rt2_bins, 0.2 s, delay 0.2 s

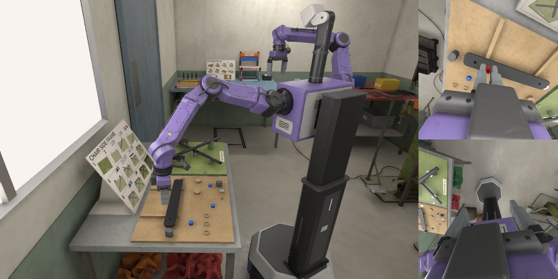R 357 -38 464, 0 0 -100, 0 -100 0, 94. L 15 774 95, 0 2 -100, 95 -31 -1, 13. Base. Camera -743 992 702, 80 -43 -41, -47 -88 1

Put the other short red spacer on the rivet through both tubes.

0 128 128 128 128 128 128 0 157 105 131 128 128 128 255 128 128 128
